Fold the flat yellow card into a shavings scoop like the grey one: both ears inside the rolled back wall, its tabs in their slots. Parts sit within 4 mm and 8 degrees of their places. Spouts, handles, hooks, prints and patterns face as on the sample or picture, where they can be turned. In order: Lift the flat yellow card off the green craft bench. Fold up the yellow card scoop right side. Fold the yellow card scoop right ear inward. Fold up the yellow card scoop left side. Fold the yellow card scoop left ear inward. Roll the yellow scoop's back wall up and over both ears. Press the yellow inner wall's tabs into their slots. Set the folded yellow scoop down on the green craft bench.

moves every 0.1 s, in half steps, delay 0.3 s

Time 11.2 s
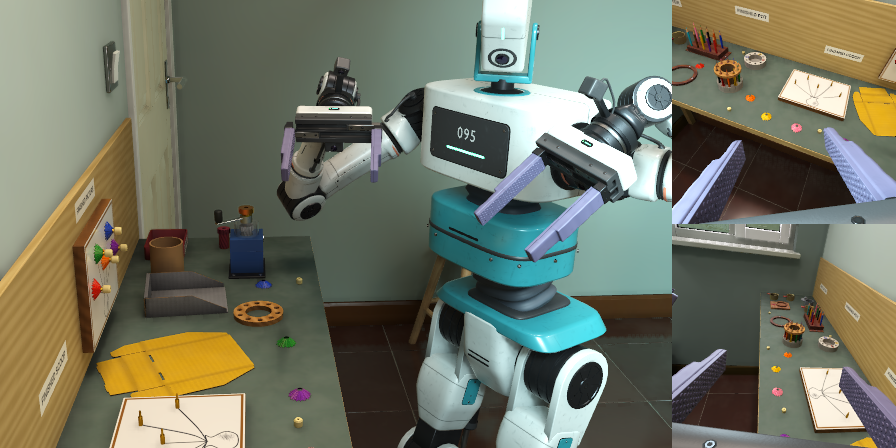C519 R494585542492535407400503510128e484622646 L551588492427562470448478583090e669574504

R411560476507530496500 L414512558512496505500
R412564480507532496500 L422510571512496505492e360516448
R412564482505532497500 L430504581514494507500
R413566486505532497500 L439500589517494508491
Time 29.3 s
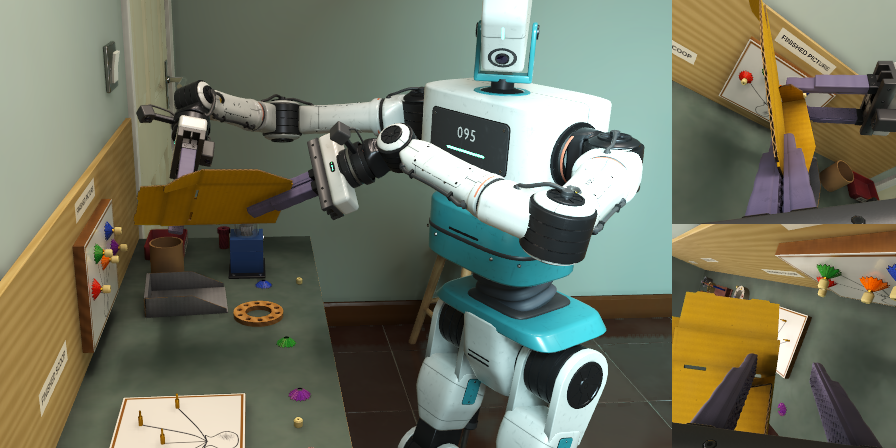C519 R440607558502561421473577558061e472587675 L465601557412545514478435573001e573582491

R502516514
R498510507
R500498500
R509470481
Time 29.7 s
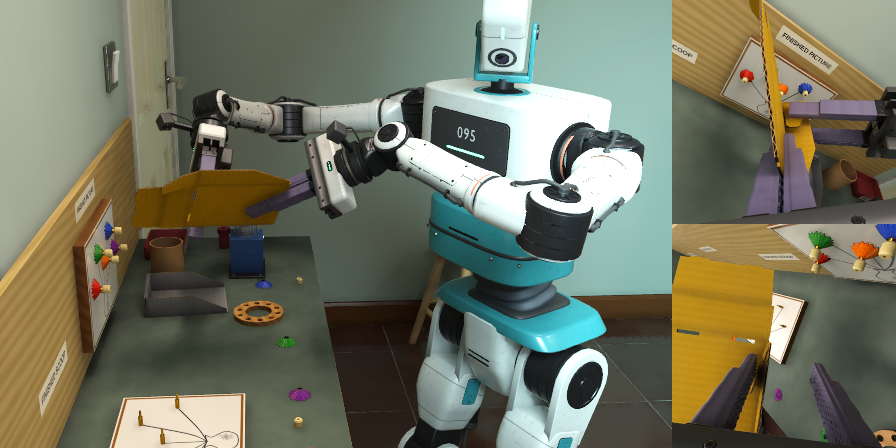C519 R443611563502561421473577558061e473589682 L465601557412545513478436573001e573582491

R518444460
R518446460e486468462
R513460472 Le500492500
R507478488
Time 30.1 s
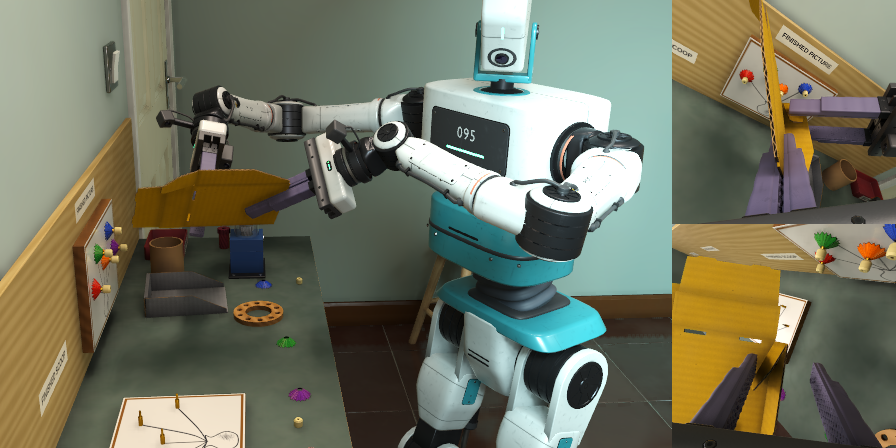C519 R445607560502561421473577558061e473589681 L465601557412545513478436573001e573582491

R502490501
R495478526 L502504499498500499500
R492458541502498501500 L505506495493500498500
R512448515505498505500 L511510487482498496500
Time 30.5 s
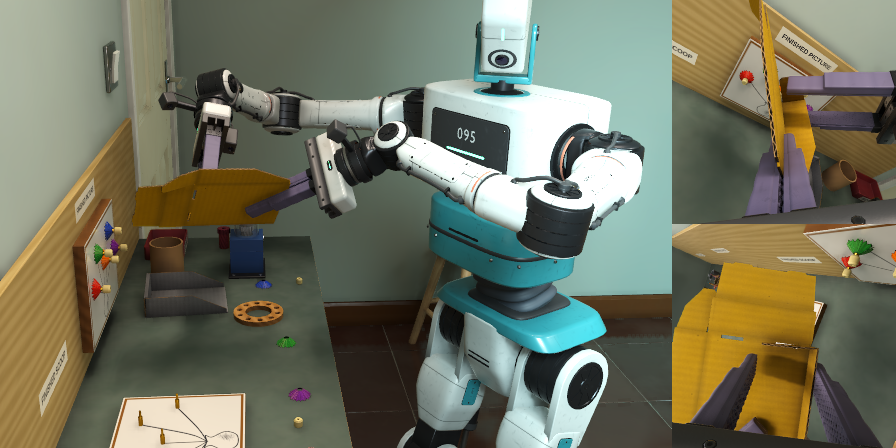C519 R447600555502561421473576559061e471583675 L465601557412545513478435573001e573581491

R539446475506498509500 L517516477472494495500
R551450457507498511500 L519516472468494496500
R552448461507500511500 L522518473467494494500
R556448469506498509500 L522516473469492494500
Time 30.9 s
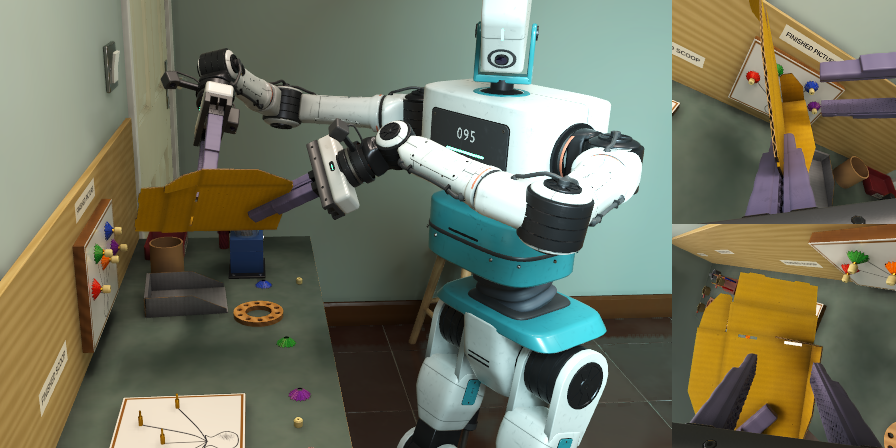C519 R448591559501563422470574560061e471580677 L467602555413548508476443579001e573579491

R561450471506498509500 L520516476469492494500
R565454470506498509500 L519516476471492493500
R566456468506498509500 L519516476474494495500e487482512
R565458466505500509500 L517514479474494495500e488480509
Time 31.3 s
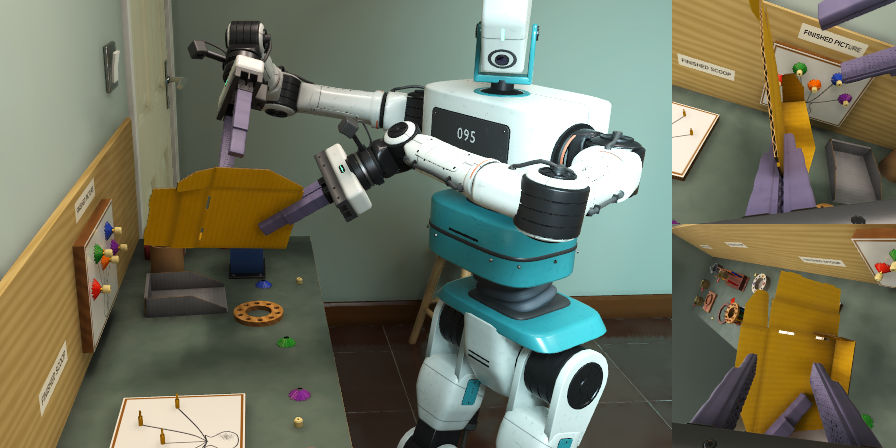C519 R461580551497567426464569563061e470571668 L471606549415551491470465588001e571576492

R563464458504500507500 L516510481476494496500
R557482441 L510508489485496498500
R544498426501500502500 L504504493493498498500
R528520435
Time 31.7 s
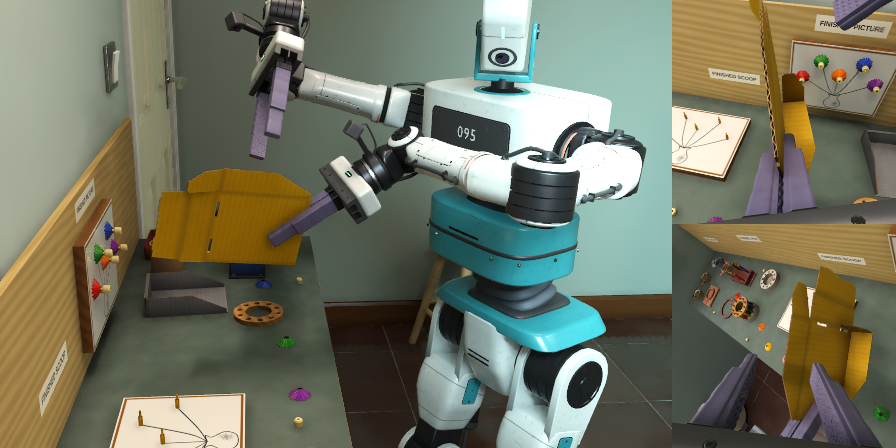C519 R475570544493570429459563566061e471561658 L475609544417551476464485592001e568572494

R513534455
R498540484
R488538507
R481522530
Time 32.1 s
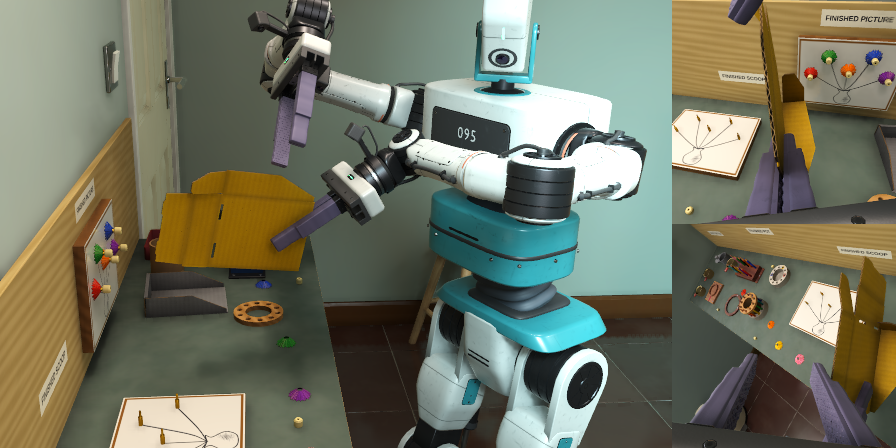C519 R484572530492571430458562567061e474557644 L476610542418551473463490592001e567571495

R477506545 L499498502502500501500
R471504547499500496500 L492492508511502503500
R468506542496500493500 L487490514520504505500
R468510534496500493500 L484488517526504505500
